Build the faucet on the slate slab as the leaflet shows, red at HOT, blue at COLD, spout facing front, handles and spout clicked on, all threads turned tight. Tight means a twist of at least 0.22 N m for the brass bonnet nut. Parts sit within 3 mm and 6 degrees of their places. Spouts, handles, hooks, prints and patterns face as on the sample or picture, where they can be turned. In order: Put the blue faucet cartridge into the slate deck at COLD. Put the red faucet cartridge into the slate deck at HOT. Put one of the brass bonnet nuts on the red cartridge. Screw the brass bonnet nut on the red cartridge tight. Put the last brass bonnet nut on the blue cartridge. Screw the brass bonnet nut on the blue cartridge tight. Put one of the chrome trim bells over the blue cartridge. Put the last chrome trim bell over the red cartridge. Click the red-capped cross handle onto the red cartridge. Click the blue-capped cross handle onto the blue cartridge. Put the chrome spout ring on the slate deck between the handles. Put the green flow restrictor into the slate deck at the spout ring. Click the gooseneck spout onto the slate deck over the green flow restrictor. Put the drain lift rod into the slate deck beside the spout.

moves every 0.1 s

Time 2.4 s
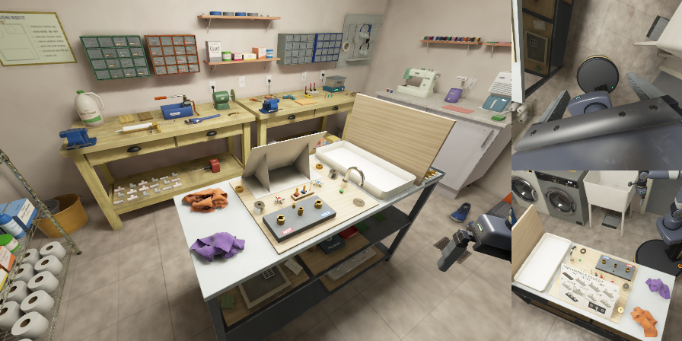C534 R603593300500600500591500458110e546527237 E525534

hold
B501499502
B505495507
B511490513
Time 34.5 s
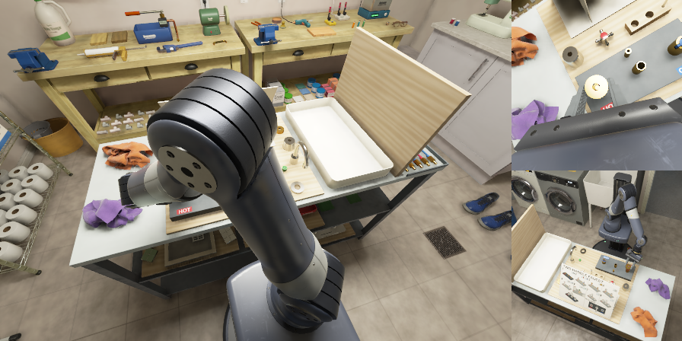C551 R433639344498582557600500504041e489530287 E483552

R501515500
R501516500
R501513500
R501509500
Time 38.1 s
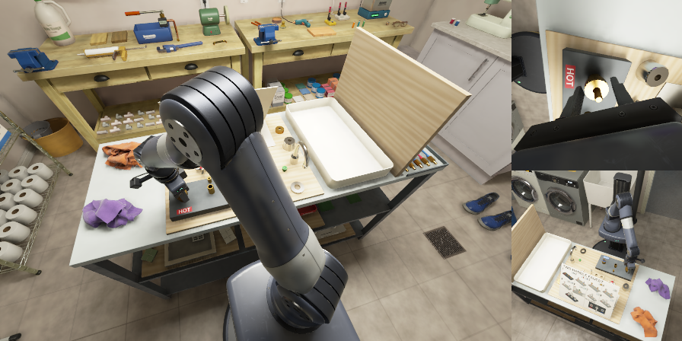C551 R433649343499600509425493566053e486536300 E483552

R501500499493466498500
R502500500495475499500
R501499500497485500484
R501499500499493500500
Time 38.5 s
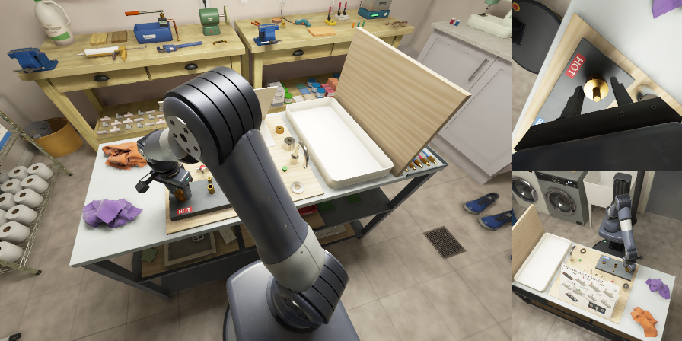C551 R433649343499600501406499533047e485537303 E483552

hold
hold
hold
R500499500500501500495
hold
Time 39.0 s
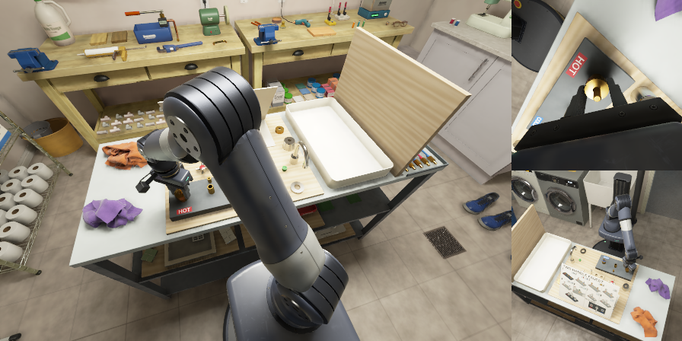C551 R433649343500600500405500531041e485537303 E483552

hold
R500499500500524500500
R500499500500548500500
R500499500500558500500
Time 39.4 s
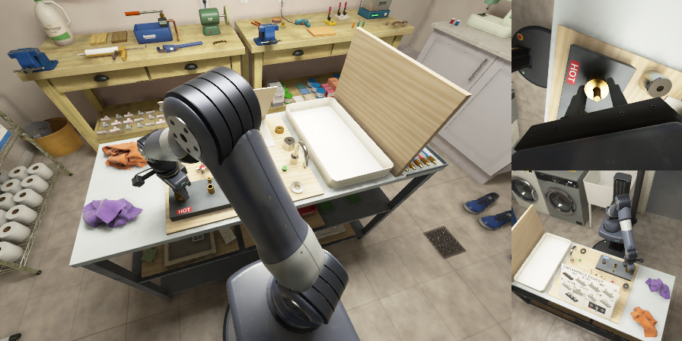C551 R433649343500600500428500569040e485537303 E483552

R500499500500560500500
R500499500500560500500
R500499500500559500500
R500499500500559500500
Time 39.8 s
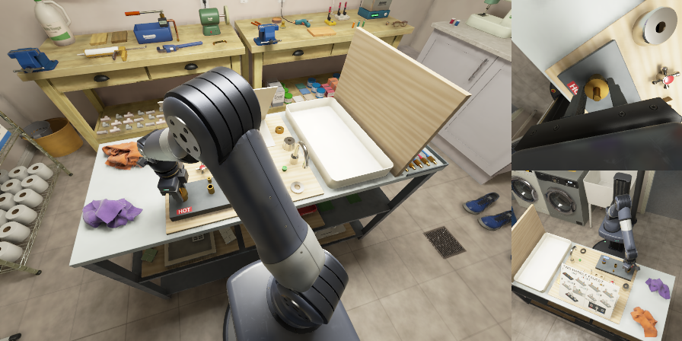C551 R433649343500600500496500600040e485537303 E483552

R500499500500560500500
R500499500500560500500
R500499500501559500500
R500499500501559500500
